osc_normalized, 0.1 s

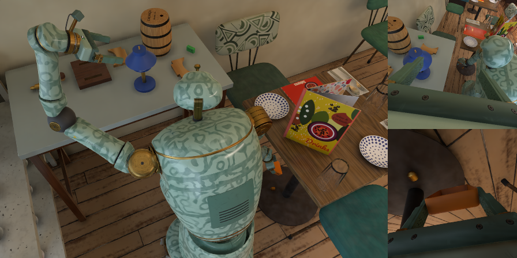R 287 -558 163, -4 -43 -90, 95 -31 11, 90. L 472 211 1185, 8 -85 -52, -100 -8 -1, 110. Base. Camera -373 315 1850, 53 -26 -81, -42 -91 2

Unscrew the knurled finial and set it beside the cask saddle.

[-0.011, 0.006, -0.002, 0.000, 0.000, 0.000, -0.45, 0.000, 0.000, 0.000, 0.000, 0.000, 0.000, -1.00, 0.000, 0.000, 0.000]
